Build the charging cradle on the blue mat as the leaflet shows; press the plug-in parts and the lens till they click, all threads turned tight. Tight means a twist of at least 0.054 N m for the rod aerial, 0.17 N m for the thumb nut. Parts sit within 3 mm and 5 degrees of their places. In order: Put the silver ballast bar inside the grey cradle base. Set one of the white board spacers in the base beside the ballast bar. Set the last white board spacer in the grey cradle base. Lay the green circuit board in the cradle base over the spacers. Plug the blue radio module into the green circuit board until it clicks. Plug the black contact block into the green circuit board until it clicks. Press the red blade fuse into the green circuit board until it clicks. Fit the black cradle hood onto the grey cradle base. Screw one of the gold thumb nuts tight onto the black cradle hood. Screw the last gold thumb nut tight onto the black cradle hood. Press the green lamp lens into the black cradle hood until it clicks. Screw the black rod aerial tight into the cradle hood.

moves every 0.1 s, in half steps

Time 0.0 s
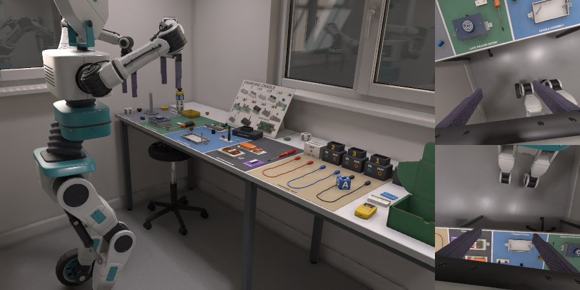C519 R447578664500600500443500582128e459523591 L384602727500600500557500418128e311517736

hold
E490501
E465504
E432507
E404510
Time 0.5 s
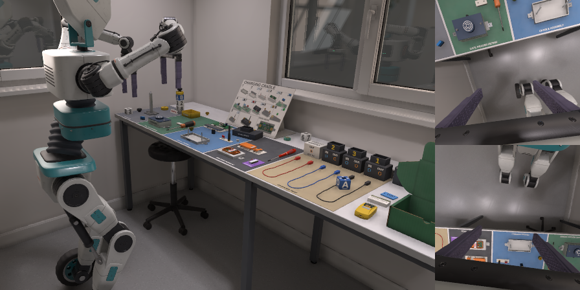C519 R447578664500600500443500582128e459523591 L384602727500600500557500418128e311517736

E389512
E394511
E417509
hold
hold
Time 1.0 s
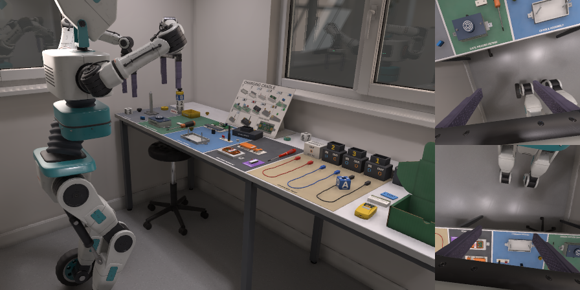C519 R447578664500600500443500582128e459523591 L384602727500600500557500418128e311517736

hold
hold
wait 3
B501500499
B507500496
B517500490
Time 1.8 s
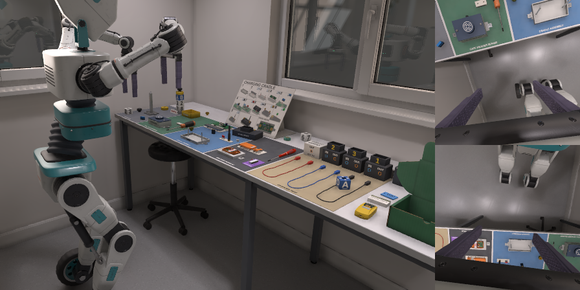C519 R448578664500600500444500583128e460523591 L385602727500600500556500417128e312517737

B527500484
B537499478
B546499473
B553499469
R503502499 B558498466
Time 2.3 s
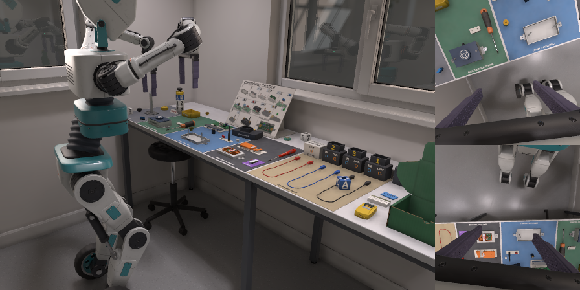C519 R471578666500600500452500587128e475522592 L413602735500600500549500413128e342517751

B562497464
L503500499 B564498462
L503500499 B565498461
B565498461
B562498463
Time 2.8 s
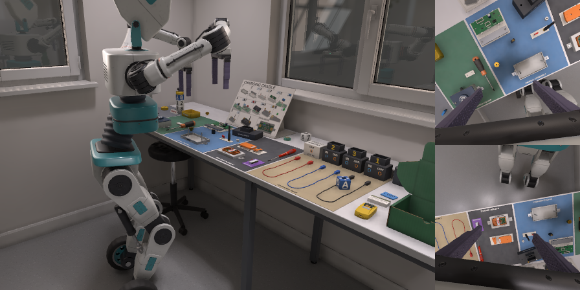C519 R508578666500600500465500594128e501523592 L461602742500600500535500406128e393517769

B558498466
B552498469
B545498473
B536499478
R498498500 B527500484
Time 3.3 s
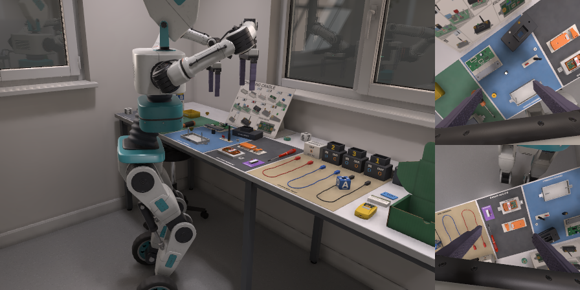C519 R536578661500600500476500597128e521523589 L499602743500600500524500403128e434517777

R498498502 L496498501 B517500490
B507500496
B501500504
B499500514
B500500524
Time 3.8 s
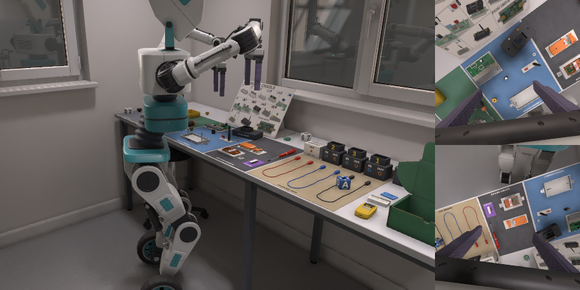C519 R540578662500600500476500597128e526523590 L502602744500600500524500403128e438517778

R500500502 L500502502 B500500534
R500500502 B501500543
B501500552
R500500502 B500500559
B500500565
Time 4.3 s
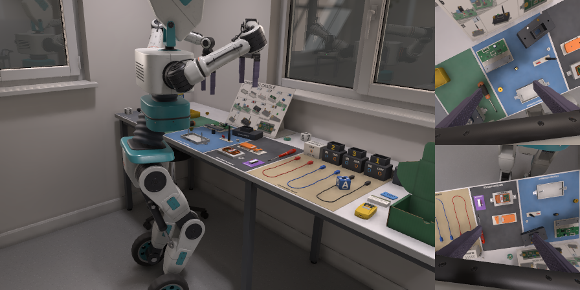C519 R537578682500600500459500591128e535523608 L485602755500600500541500409128e415517777

L497500501 B500500570
B500500574
L498500499 B500500577
B500500578
B500500577
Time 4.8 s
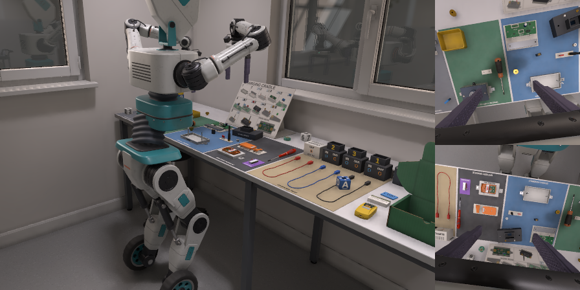C519 R524578711500600500435500576128e543523640 L453602766500600500565500424128e379517768

B500500575
B500500572
B500500567
B500500561
B500500554
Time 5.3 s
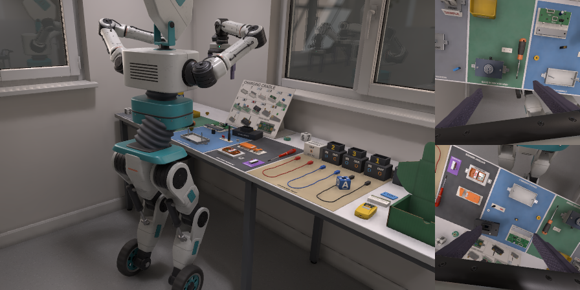C519 R504578734500600500417500555128e542523670 L422602768501600500583500445128e350517750

B500500546
L503500500 B500500537
B500500528
B500500518
R502500499
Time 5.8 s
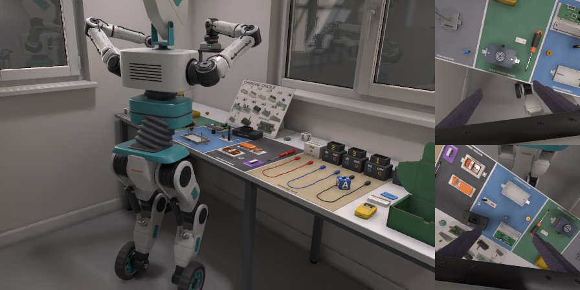C519 R493578743500600500410500544128e539522685 L407602766500600500590500456128e339517738

hold
hold
hold
R500500500 L500500500
hold
hold
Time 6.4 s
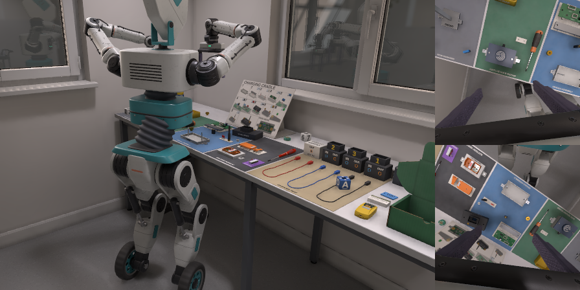C519 R493578743500600500410500544128e539523685 L407602766500600500590500456128e339517738

hold
L495498503500498500500
L491496508502494499500
L485494517503488498500
L478490521504484500500
L471488525504480500500e482500483
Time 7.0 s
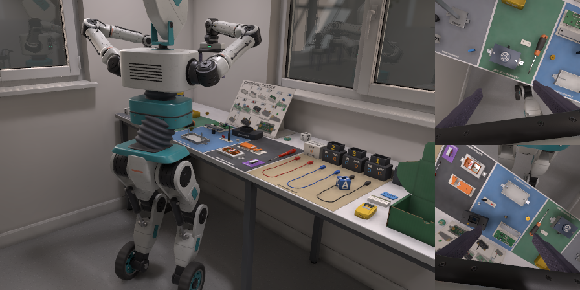C519 R493578743500600500410500544128e539523685 L403600769501600502593500464128e336518737

L464486530505476497500e476502477
L457486534505472497500e471510476
L451486535505468497500e468514475
L446486534506464494500e464520473
L441488534506462494500e463522471
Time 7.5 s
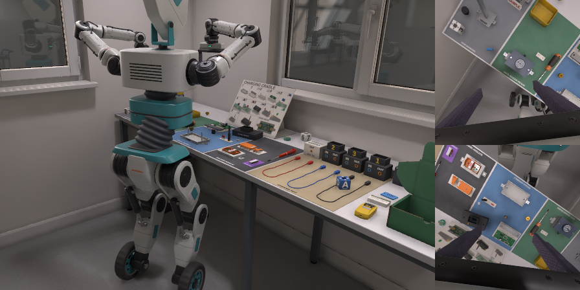C519 R493578743500600500410500544128e539523685 L391596778504600508600497491128e327522730

L439492531503460493500e464526473
L438496529502458492500e465532475
L439502527499458491500e466538476
L443510522498458489500
L448516519496458490500e473546484
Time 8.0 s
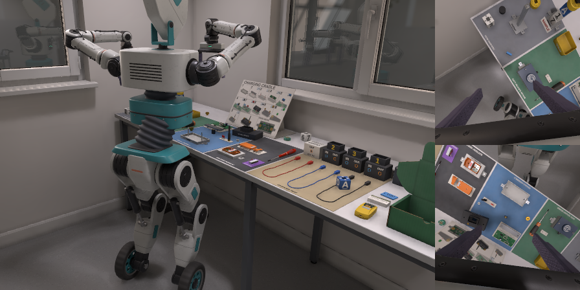C519 R493578743500600500410500544128e539523685 L374596786510599511594487531128e317533723

L454520517494460490500e478550490
L463526516493460488500e482556497
L472532515491464489500e487556501
L481536512489466490500e493554507
L493538511489468493500e499556517
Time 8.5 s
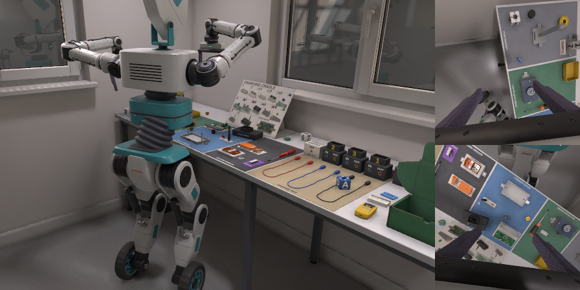C519 R493578743500600500410500544128e539523684 L365604790518598508574481564128e313548722

L503536512487472494500e504554526
L511534514488476496500e509548530
L518532517489478497500e515546531
Re500500500 L522528517490482499500e520538535
Re500500500 L526522519489484502500e523526537
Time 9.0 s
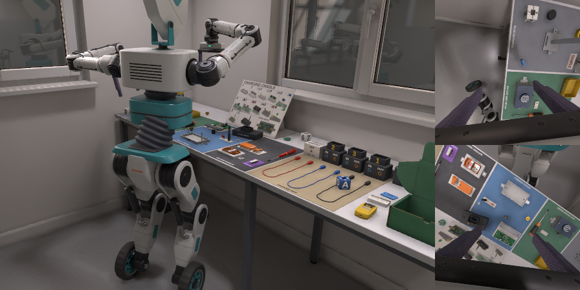C519 R493578743500600500410500544128e539523685 L368613794521598501557487581128e316561730

L527514521492484505500e527520540
L527510521494486506500e527510540
L526506519495488508500e528504537
L524498520496488509500e530500536
L522494519499490510500e527494532
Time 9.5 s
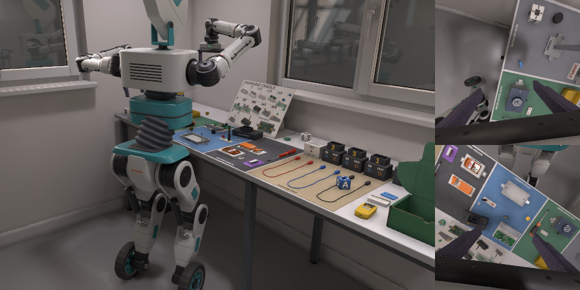C519 R493578743500600500410500544128e539523685 L376616800515599496546496589128e324563741

L517492520500490512500e525488529
L514490519500492512500e526490526
L512488519502492511500e521486522
L510488515504492510500e518486517
L507486515503494508500e514490515
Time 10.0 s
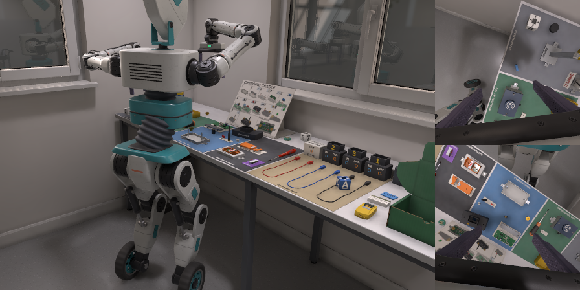C519 R493578743500600500410500544128e539522685 L380613805505600498538500592128e331560748

L505488511501496506500e513492513
L504490510503496505500e511494507
L501494506e507494503
L499498503501498502500e504492502
Le501496502
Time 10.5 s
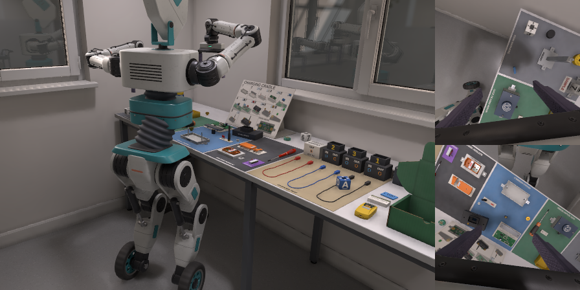C519 R493578743500600500410500544128e539523685 L380611807500600500535500594128e333558750

hold
L502500499
hold
hold
R501504502500504500460 L499504503500500500460
R502524511500520500460 L500528507500500500460
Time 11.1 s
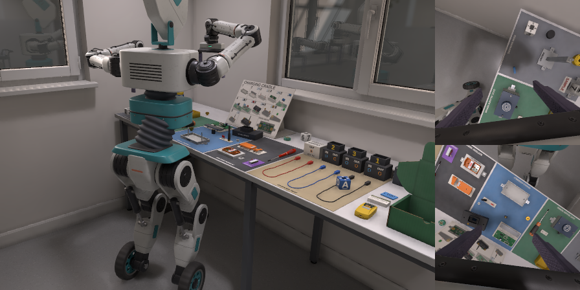C519 R493578743500600500411500545128e539523685 L380611807500600500535500594128e333558750

R504550521500540500460 L500556514500502500460
R505578535500564500460 L500588523
R506596543500582500460 L501610528500500500500
R507604545500586500460 L501618528
R507606545502588499500e486532527 L501612528
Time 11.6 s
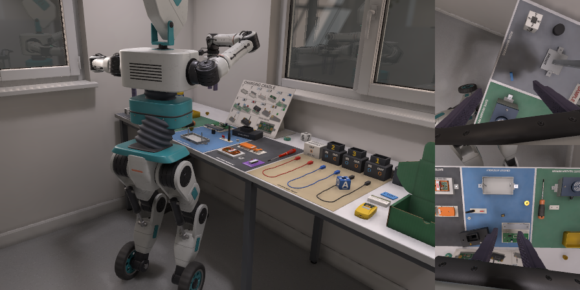C519 R495600752500600499454501589040e538530691 L380635813500600499536501593128e337565753

R507606545503590501500e481534531 L499586522
R507604545503588501500 L500558514501500502460
R509604544500588500500 L501528509501500502460
R508604542500588500500 L499508503502500499460e502496503
R506606536502588499500 L500500500502500499467
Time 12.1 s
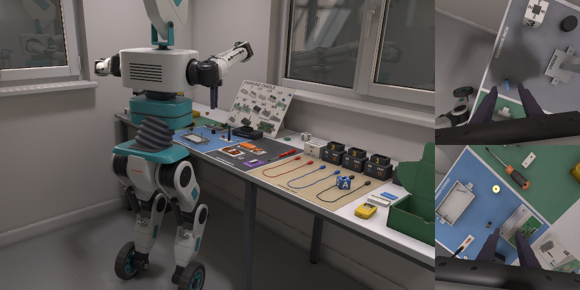C519 R497630764500600499537501593040e531543701 L380650817500600500536501593042e341570755

R505604527503584498500
R502588515503562501500
R500564507503536501500
R499534503502516499500
hold
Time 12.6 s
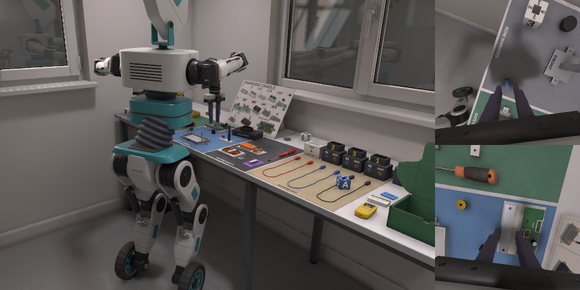C519 R497650768500600500577500564040e526554705 L381649817500600500536500593028e341569754

hold
hold
hold
hold
R499518498501502502500
R496536498
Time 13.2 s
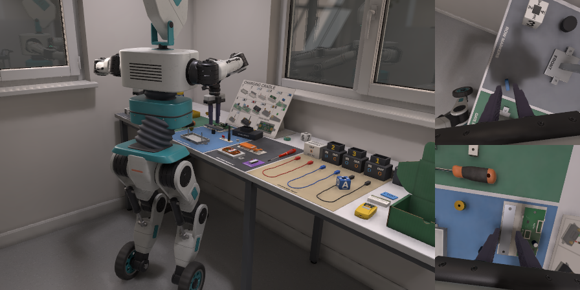C519 R497653768500600500577500563040e526555705 L380649817500600500536500593028e341569754

R496536498
R497522499
R500510500
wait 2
R500500500500500500482
hold
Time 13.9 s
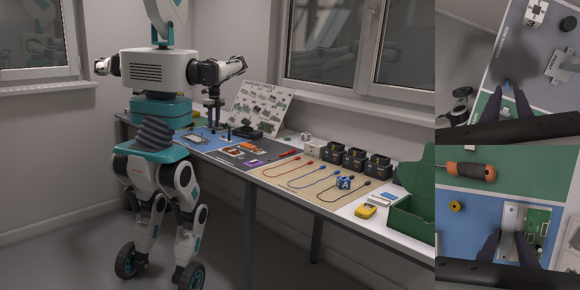C519 R497657768500600500577500563040e526559706 L380649817500600500536500593028e341569754

hold
hold
hold
hold
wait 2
R500472500
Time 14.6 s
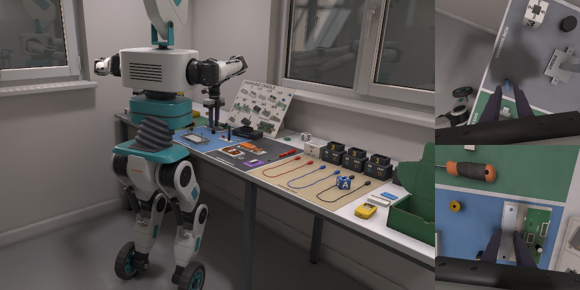C519 R497657768500600500577500564030e526559706 L381649817500600500536500593028e341569754

R499440498
R494412487e517436485
R485404469e521426477
R471426438e528430469
R454460408
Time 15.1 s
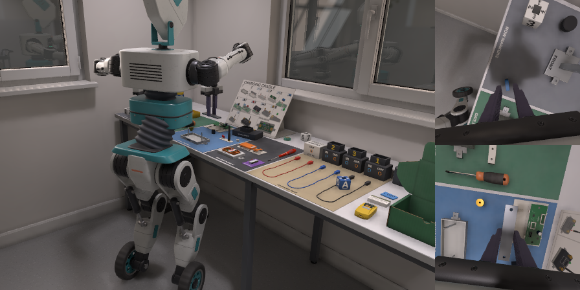C519 R492637758500600501577499563030e531543701 L381650817500600500536500593028e341569754

R450480394
R450484394499500503500
R449486393
R447488394e502460480
R447492394
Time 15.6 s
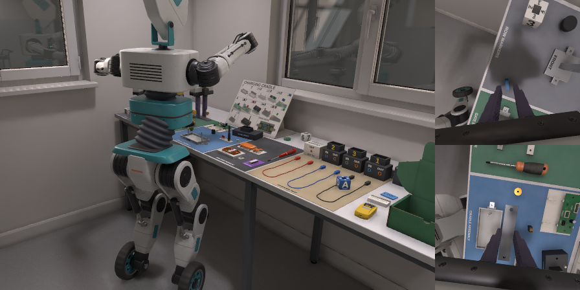C519 R478633728499600502577500563030e535531693 L381649817500600500536500593028e341569754

R452502400500500500500
R465526430
R481546462499500503500
R492540486
R498520497
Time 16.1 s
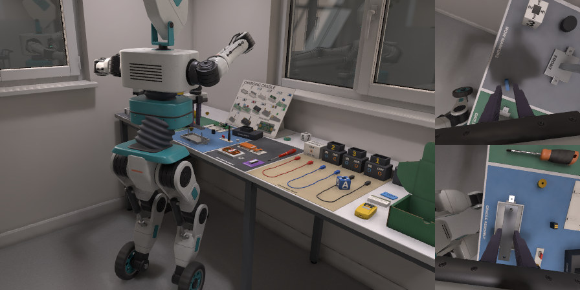C519 R471641715498600502577500563030e532530695 L381649817500600500536500593028e341569754

R500506500
hold
hold
hold
R501512502499500498500
R501524502496502498500
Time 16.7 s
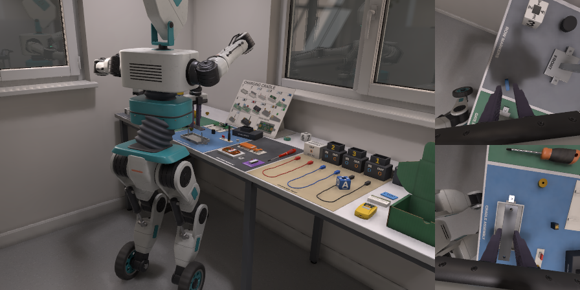C519 R472642715498600502577500563030e532532696 L381649817500600500536500593028e341569754

R500522500
R500512500
R500504500
hold
hold
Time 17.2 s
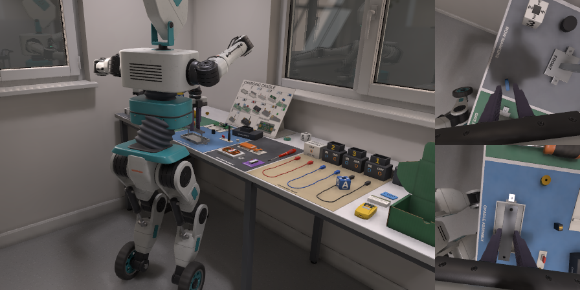C519 R472646715499600500578501563030e531534698 L381649817500600500536500593028e341569754

R500526500e489510512
R500552500
R500556500
R500546500500500500510
R500526500502500499508
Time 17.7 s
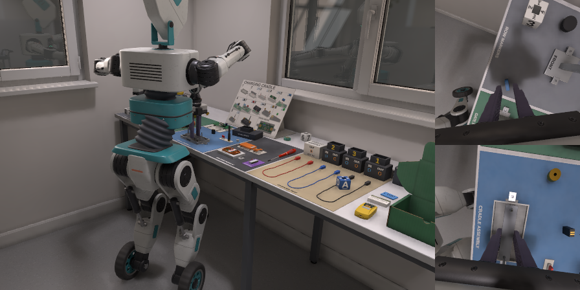C519 R472657715499600500578501563030e528541702 L380650817500600500536500593028e341569754

hold
hold
hold
hold
hold
hold
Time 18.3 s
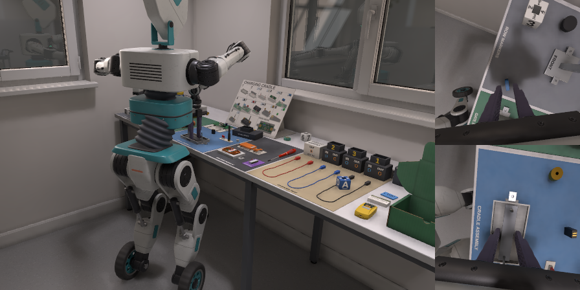C519 R472658715499600501578500563038e528542702 L381649817500600500536500593028e341569754

R500472500
R500442500500502500500
R504412500500512500500
R518396498498526501494e532434449
R554416497498544501500e549440431
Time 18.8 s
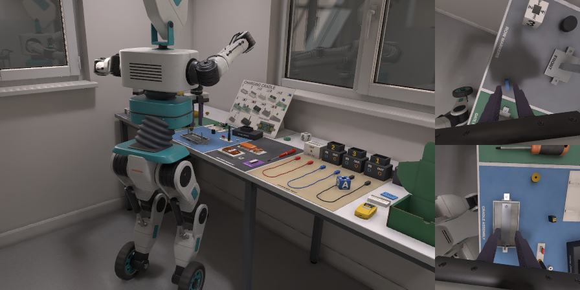C519 R475638715499600501586500551038e533530695 L380650817500600500536500593028e341569754

R594448495497556499500
R616472493497560499500
R622484492497558499500e580510405
R622486492499558498500e586544399
R623490493499558498500e578562399
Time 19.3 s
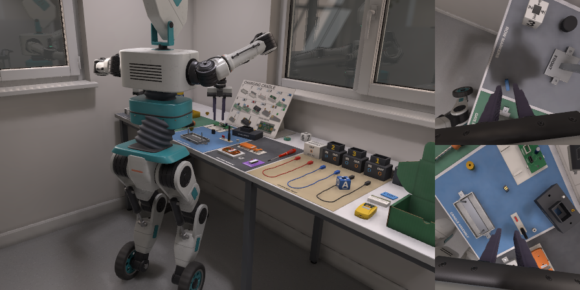C519 R507631713498600501600502497032e555530669 L380649817500600500536500593028e341569754

R623500493499560498500e558558407
R616514493498564497500e543558419
R584554495498568497500e526554458
R550592497498566497500e514562496
R523590500501546497500e508556509
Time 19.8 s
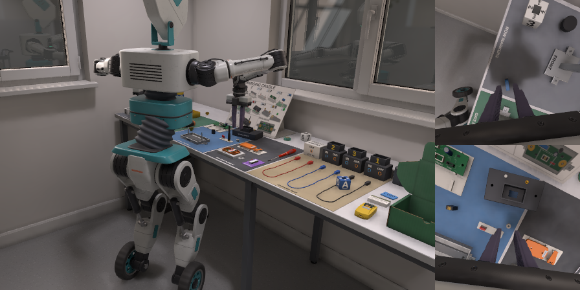C519 R529644712499600499580500441032e565546652 L380649817500600500536500593028e341569754

R507568500501524497500
R501536502502510499500
hold
hold
hold
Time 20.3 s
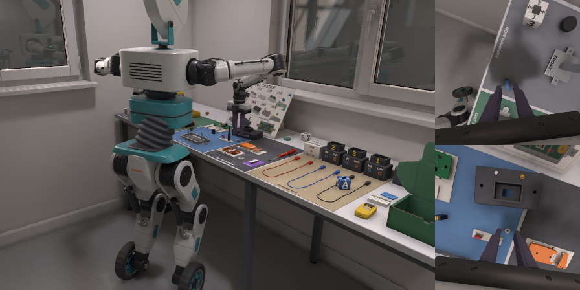C519 R530651712500600500576500435032e566551654 L380649817500600500536500593028e341569754

R500520500
R499538498
R499536498
R500526500
Re500516500
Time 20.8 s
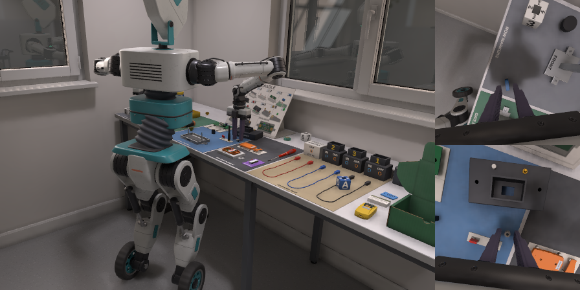C519 R530658711500600500576500435032e565555656 L381649817500600500536500593028e341569754

R500504500
hold
R500498500500500500477 L500498500
R500500500
hold
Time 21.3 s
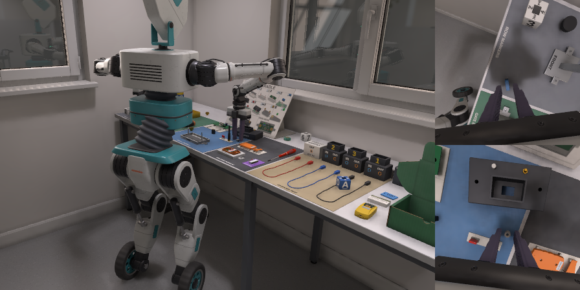C519 R530659712500600500576500435024e566556655 L380649817500600500536500593028e340570754

hold
hold
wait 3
R500468500500498500500
R500432500500494500500
R498402501500486500500
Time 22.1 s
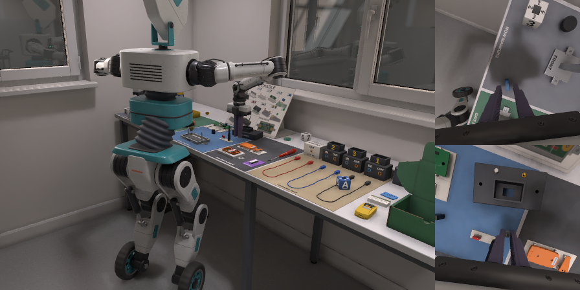C519 R530651712500600501577500437014e566553653 L380649817500600500536500593028e340570754

R492388503499478498500e498450482
R460398508497472499500e491452513
R425420516498470501500e480458548
R399460523498472501500e472468576
R383490528500474500500e459478601
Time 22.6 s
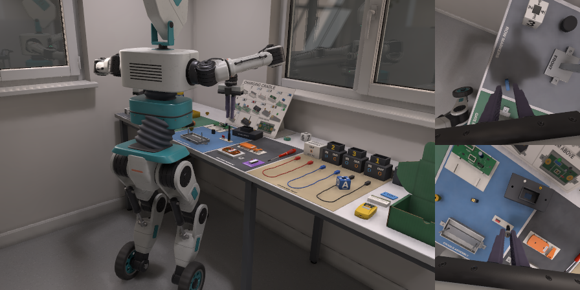C519 R515628715500600500591500458014e562541660 L380649817500600500536500593028e341569754

R376504528500476500500e449488610
R376506528499476503500e441494605
R376508528499476503500e432496599
R377508530501476502500
R377508530501476502500
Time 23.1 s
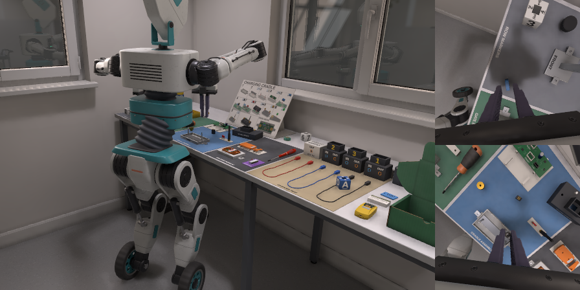C519 R481630723501600499598499481014e544539690 L380649817500600500536500593028e341569754

R384516526502476503500
R416538517502476503500
R454556513501480502500
R483546506501488502500
R497524502
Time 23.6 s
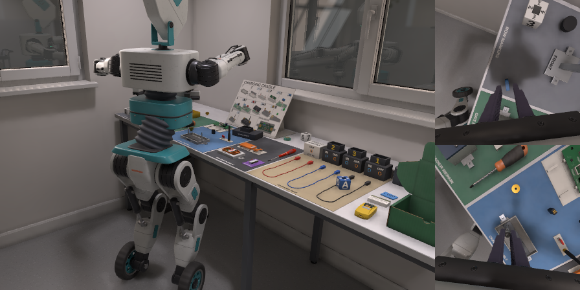C519 R461639727500600500600500499014e528547703 L381649817500600500536500593028e340569754

R500510500
hold
hold
hold
R503512501
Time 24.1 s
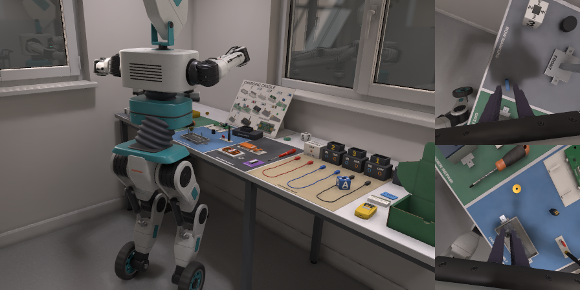C519 R461641727500600500600500500014e528547703 L380649817500600500536500593028e340569754

R503524501
R500524500
R500516500
hold
R500502500
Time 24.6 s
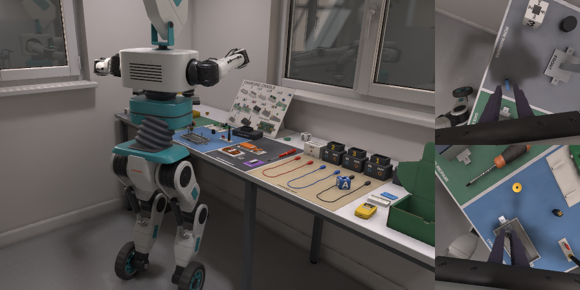C519 R462645727500600500600500500014e528550704 L380649817500600500536500593028e340569754

hold
hold
R500522500
R500544500
R500548500e486522508
R500538500500500500510
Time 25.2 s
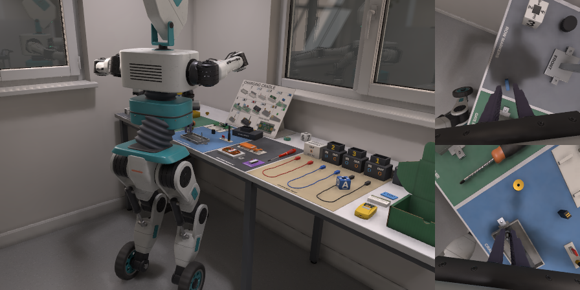C519 R462654727500600500600500500014e526554705 L381649817500600500536500593028e340570754

R500522500500500500509
hold
hold
hold
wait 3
R500470500
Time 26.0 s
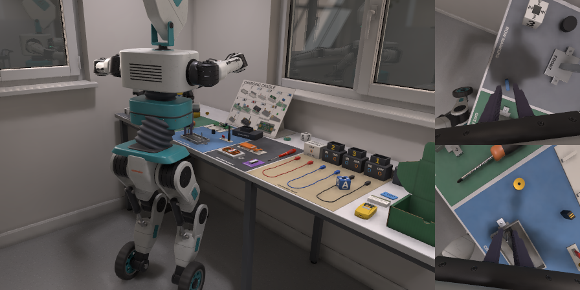C519 R462656727500600500600500500023e526555706 L380649817500600500536500593028e340570754

R503438501500502500510
R515414498500506500500
R536406494500510500500
R574436489500512500500
R608476484500512500500
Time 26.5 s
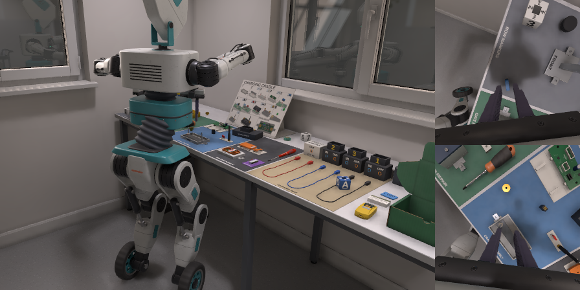C519 R470636726500600501600500493033e536543697 L380649817500600500536500593028e340570754

R626498482497514499500e587492420
R626504482497514499500e577498416
R625504481499514498500e572502408
R625504481499512498500e560506408
R625504481499512498500e552508406
